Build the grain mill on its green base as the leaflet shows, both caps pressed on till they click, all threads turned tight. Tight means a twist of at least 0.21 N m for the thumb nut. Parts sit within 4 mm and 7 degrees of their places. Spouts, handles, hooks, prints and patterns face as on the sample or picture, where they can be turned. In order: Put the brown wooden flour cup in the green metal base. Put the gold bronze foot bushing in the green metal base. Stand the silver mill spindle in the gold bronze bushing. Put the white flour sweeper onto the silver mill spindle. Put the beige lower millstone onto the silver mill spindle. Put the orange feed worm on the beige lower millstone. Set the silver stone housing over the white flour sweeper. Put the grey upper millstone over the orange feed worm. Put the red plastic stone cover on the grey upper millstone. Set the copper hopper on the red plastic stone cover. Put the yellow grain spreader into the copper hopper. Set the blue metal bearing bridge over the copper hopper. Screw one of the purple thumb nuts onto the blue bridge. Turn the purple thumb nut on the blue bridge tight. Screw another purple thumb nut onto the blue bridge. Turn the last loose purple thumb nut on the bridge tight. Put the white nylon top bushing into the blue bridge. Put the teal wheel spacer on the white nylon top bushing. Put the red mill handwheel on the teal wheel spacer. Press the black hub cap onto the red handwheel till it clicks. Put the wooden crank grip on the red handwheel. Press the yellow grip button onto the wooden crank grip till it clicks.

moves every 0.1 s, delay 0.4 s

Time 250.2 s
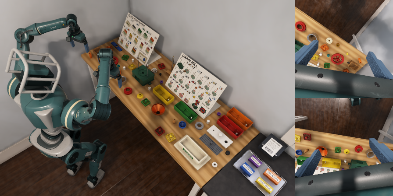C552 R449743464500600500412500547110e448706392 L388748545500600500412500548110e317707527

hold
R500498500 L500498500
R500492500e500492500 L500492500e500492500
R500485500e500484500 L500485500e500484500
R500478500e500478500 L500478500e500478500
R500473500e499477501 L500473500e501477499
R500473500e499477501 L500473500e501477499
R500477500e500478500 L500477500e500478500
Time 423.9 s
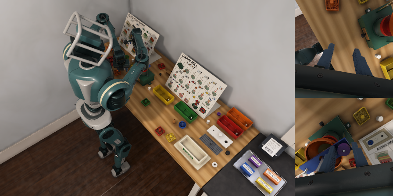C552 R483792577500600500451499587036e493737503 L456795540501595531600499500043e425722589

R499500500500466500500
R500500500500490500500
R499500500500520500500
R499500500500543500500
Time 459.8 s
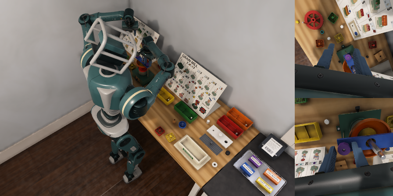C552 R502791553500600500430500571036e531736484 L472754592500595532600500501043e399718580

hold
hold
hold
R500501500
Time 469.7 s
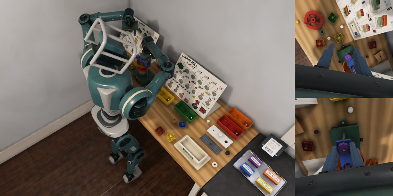C552 R502792553500600500426500433026e531736484 L472754592500595532600500501043e399718580

R500499500500443500500
R500500500500443500500
R500500500500444500500
R500500500500444500500
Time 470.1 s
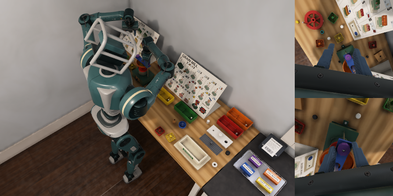C552 R502792553500600500477500403036e531736484 L472754592500595532600500501043e399718580

R500500500500443500500
R500500500500443500500
R500500500500444500500
R500500500500444500500
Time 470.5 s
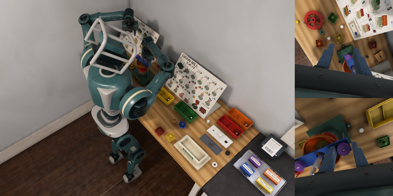C552 R502792553500600500563500422036e531736484 L472754592500595532600500501043e399718580

R500500500500443500500
R500500500500443500500
R500500500500444500500
R501500500500444500500
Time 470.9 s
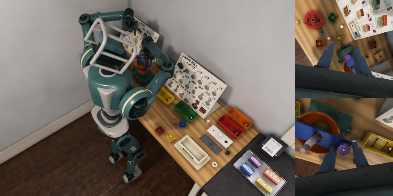C552 R502792553500600500598500481036e531736484 L472754592500595532600500501043e399718580

R501500500500443500500
R500500500500443500500
R500500500500444500500
R500500500500444500500
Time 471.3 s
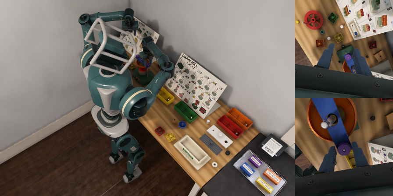C552 R502792553500600500581500558036e531736484 L472754592500595532600500501043e399718580

R500500500500443500500
R500500500500443500500
R500500500500444500500
R500500500500444500500
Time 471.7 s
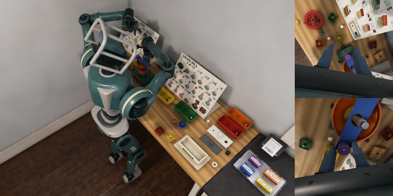C552 R503792553500600500514500599036e531736484 L472754592500595532600500501043e399718580

R500500500500443499500
R500500500500443499500
R500500500499444500500
R500500500499448500464
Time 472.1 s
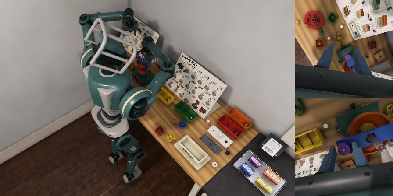C552 R502792553499600500438499579036e532736484 L472754592500595532600500501043e399718580

R500500500500466500500
R500500500500490500500
R500500500500520500500
R500500500500543500500
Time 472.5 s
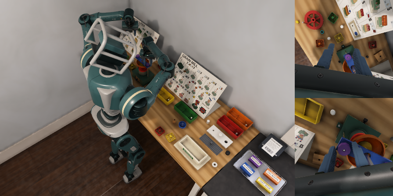C552 R503792553500600500401500510036e531736484 L472754592500595532600500501043e399718580

R500500500500554500500
R500500500500556500500e500503499
R500501500500557500500
R500501500500557500500
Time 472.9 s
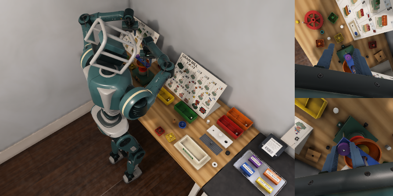C552 R502792553500600500400500510027e531736484 L472754592500595532600500501043e399718580

R500501500500557500500
R500501500500556500500
R500501500500556500500
R500501500500557500500
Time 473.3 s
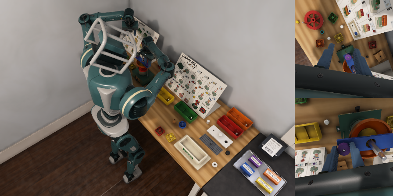C552 R502792553500600500438500578026e531736484 L472754592500595532600500501043e399718580

R500501500500557500500
R500501500500557500500
R500501500500556500500
R500501500500556500500
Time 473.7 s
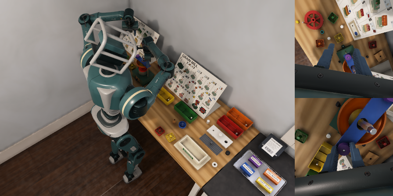C552 R502792553500600500523500597026e531736484 L472754592500595532600500501043e399718580

R500501500500557500500
R500501500500557500500
R500501500500557500500
R500501500500556500500
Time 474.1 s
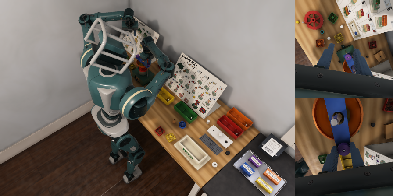C552 R502792553499600500586501551026e531736484 L472754592500595532600500501043e399718580

R500501500500556500500
R500501500500557500500
R500501500500557500500e500504500
R500501500500556500500
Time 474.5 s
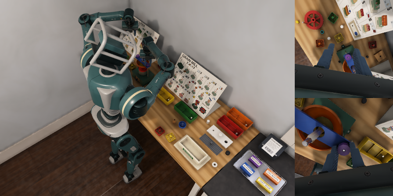C552 R502792553499600500598501482026e531736484 L472754592500595532600500501043e399718580

R500501500500556500500
R500501500500557500500
R500501500500557500500
R500501500500557500500
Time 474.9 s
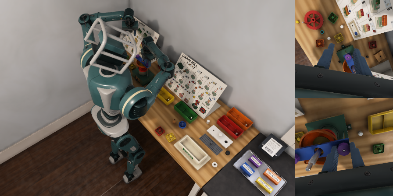C552 R502792553499600500555500416026e531736484 L472754592500595532600500501043e399718580

R500501500500556500500
R500501500500553500500
R500501500500534500500
R500501500500514500500
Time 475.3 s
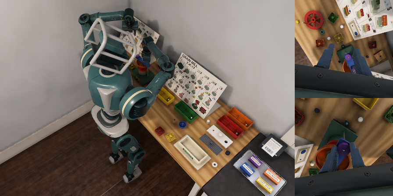C552 R502792553500600500468500405026e531737484 L472754592500595532600500501043e399718580

hold
hold
R500501500500477500510
R500501500500454500500
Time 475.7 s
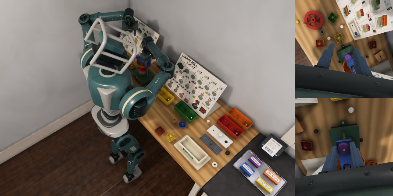C552 R502792553500600500427500432026e531737484 L472754592500595532600500501043e399718580

R500500500500444500500
R500500500500444500500
R500500500500443500500
R500500500500443500500
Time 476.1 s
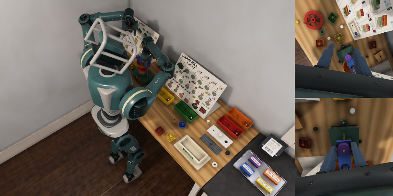C552 R502793553500600500441500419036e531737484 L472754592500595532600500501043e399718580

R500499501500444500500
R500499501500444500500
R500500500500443500500
R500500499500443500500
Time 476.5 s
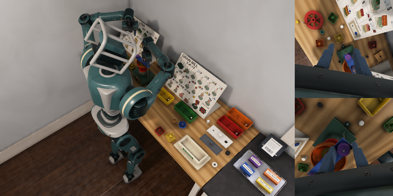C552 R502793553499600500518500402036e531737484 L472754592500595532600500501043e399718580

R500500500500443500500
R500500500500444500500
R500500500500444500500
R500500500500443500500
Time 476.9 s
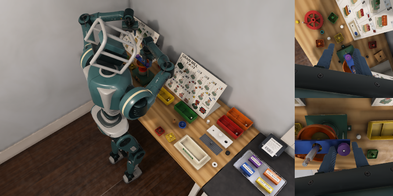C552 R502792553500600500583500445036e531736484 L472754592500595532600500501043e399718580

R500500500500443500500
R500500500500444500500
R500500500500444500500
R500500500500443500500
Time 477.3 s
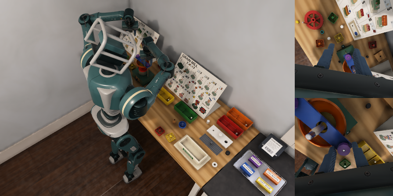C552 R502792553500600500598500522036e531736484 L472754592500595532600500501043e399718580

R500500500500443500500
R500500500500444500500
R500500500500444500500
R500500500500443500500
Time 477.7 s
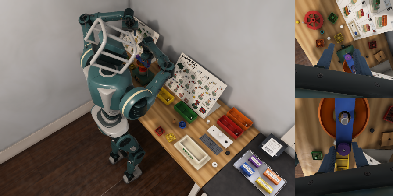C552 R502792553500600500552500586036e531736484 L472754592500595532600500501043e399718580

R500500500500443500500
R500500500500444500500
R500500500500444499500
R500500500500443499500
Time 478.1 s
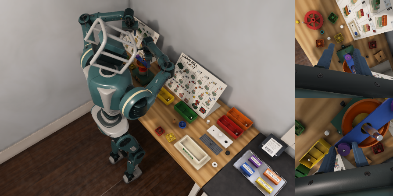C552 R502792553500600500474500597036e531736484 L472754592500595532600500501043e399718580

R500500500499443500500
R500500500499447500463
R500501500500466500500
R500501500500490500500
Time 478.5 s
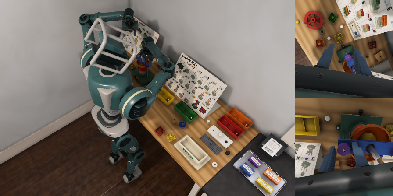C552 R502792553500600500412500548036e531736484 L472754592500595532600500501043e399718580

R500500500500520500500
R500500500500543500500
R500501500500555500500
R500501500500557500500e500504500 Le499500500
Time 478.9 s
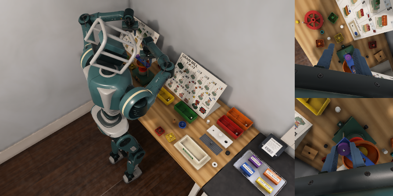C552 R502792553500600500400500490027e531736484 L472754592500595532600500501043e399718580

R500501500500557500500
R500501500500556500500
R500501500500556500500
R500501500500556500500
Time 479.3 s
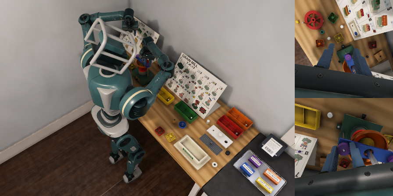C552 R502792553500600500412500548027e531736484 L472754592500595532600500501043e399718580

R500501500500557500500
R500501500500557500500
R500501500501557500500
R500501500501556500500
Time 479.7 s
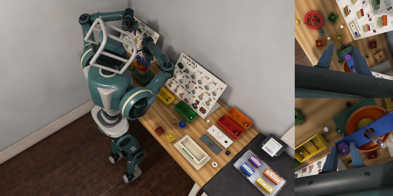C552 R502792553500600500473500596027e531737484 L472754592500595532600500501043e399718580

R500501500500556500500
R500501500500557500500
R500501500500557500500
R500501500500556500500
